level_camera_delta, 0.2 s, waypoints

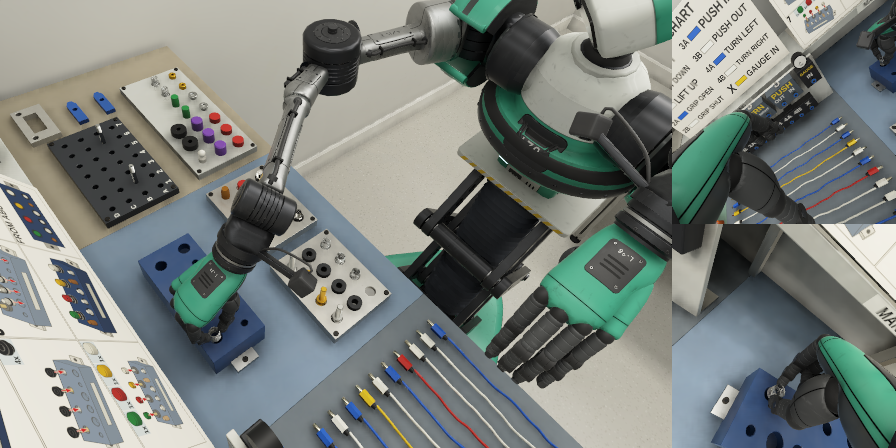R -91 651 269, 2 100 0, -74 2 -67, 4, tips 17 34 124, 15 60 126, 6 45 66, -10 42 58, -22 41 53. L 269 431 208, 0 100 0, 74 0 67, 96, tips 15 12 123, 21 -106 124, 4 -106 125, -13 -107 122, -28 -104 102. Base. Camera 727, 11 80 59, 99 -13 0

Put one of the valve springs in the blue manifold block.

R501505500500500499496t501507498i501494498m500500500r500500500l501500501 L500500500 B500500500
